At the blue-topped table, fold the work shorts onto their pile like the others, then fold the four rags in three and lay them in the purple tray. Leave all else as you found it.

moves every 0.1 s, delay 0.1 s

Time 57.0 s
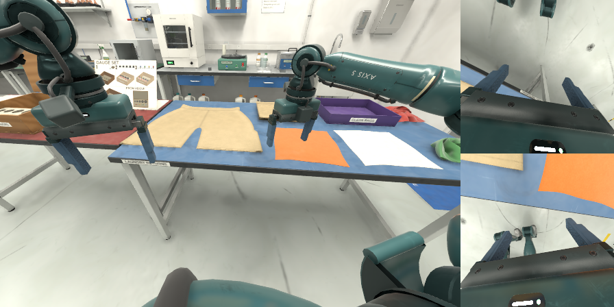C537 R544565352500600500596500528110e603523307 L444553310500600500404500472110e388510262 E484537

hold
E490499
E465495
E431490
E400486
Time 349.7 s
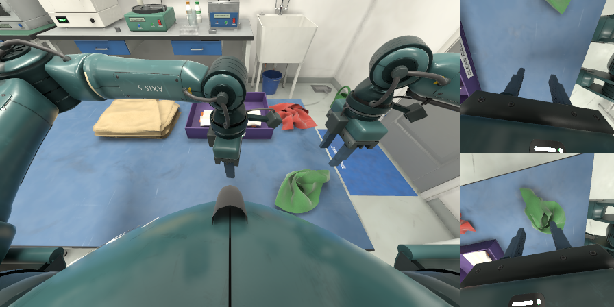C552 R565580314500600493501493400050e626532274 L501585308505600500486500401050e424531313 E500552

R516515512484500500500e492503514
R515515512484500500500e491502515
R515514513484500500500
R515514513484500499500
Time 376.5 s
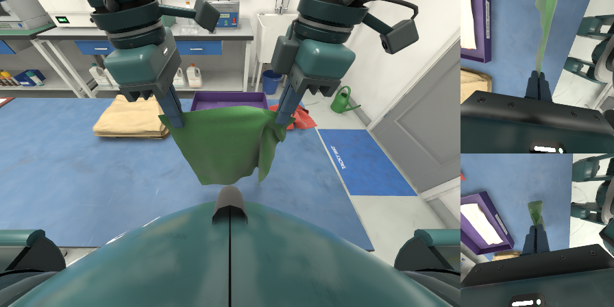C552 R524547308490599500500500400003e602508295 L476549308510599500501500400002e398508294 E500552

hold
hold
hold
hold
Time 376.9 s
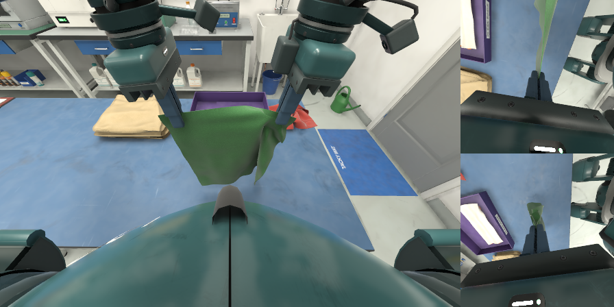C552 R524547308490599500500500400003e602508295 L476549308510599500501500400002e398508294 E500552

hold
hold
hold
hold
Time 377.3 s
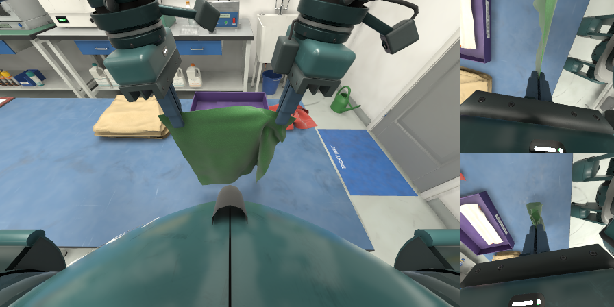C552 R524547308490599500500500400003e602508295 L476549308510599500501500400002e398508294 E500552

hold
hold
hold
hold
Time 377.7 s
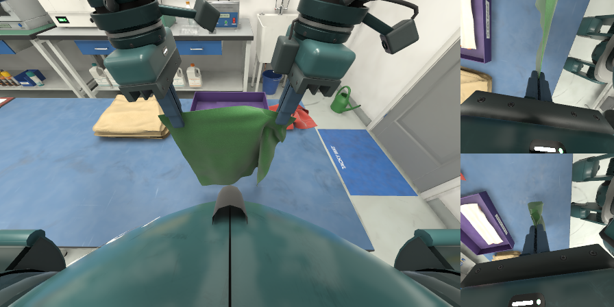C552 R524547308490599500500500400003e602508295 L476549308510599500501500400002e398508294 E500552

hold
hold
hold
hold
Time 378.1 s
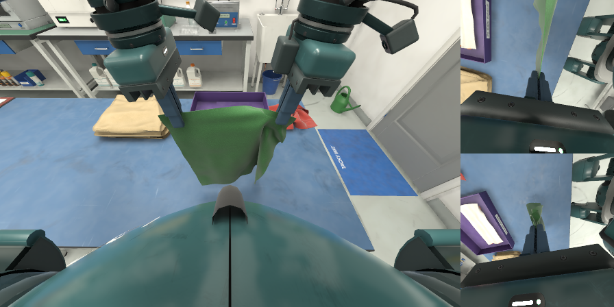C552 R524547308490599500500500400003e602508295 L476549308510599500501500400002e398508294 E500552

R501500497500500495500 L499500497
R502500494500500490500 L498500493
R502500492500500488500 L498500491
R502500492500500489500 L498500492
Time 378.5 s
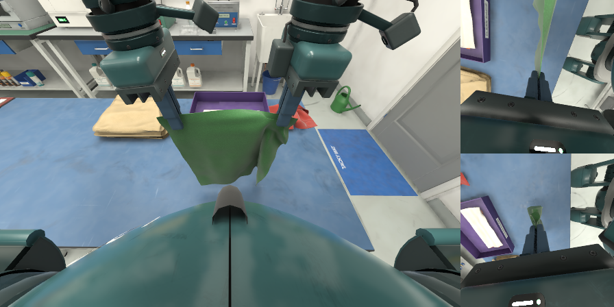C552 R524547306498600500500500400003e599506296 L476549306510599500501500400002e398508293 E500552

R503500492500500489500 L499500492
R503500493500500489500 L498500492500500501500
R502500495500500492500
hold
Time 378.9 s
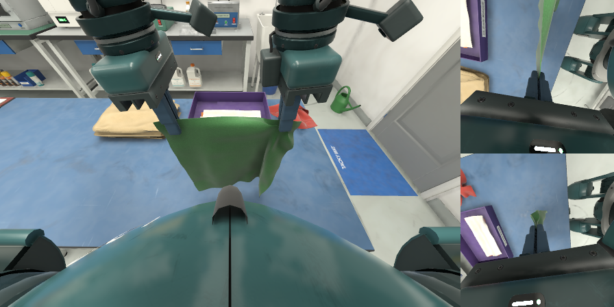C552 R525547303513599500500500400002e593502298 L476549303510599500501500400002e397508293 E500552

hold
hold
hold
hold
